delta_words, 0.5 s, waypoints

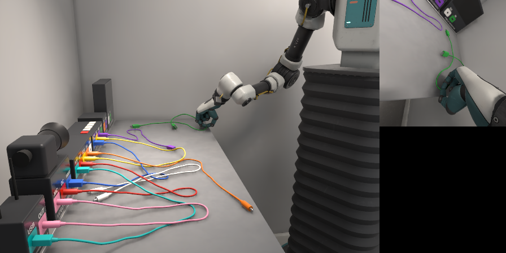R 72 343 1236, 10 97 24, -91 0 41, 0, tips 17 43 107, 19 54 109, 7 45 63, -10 43 56, -22 42 51. Base. Camera 1132, 0 26 96, 100 0 0

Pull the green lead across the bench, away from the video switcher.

R right 4 down 9 away 1t507530469i509468468m500500500r500500500l500500500 B500500500
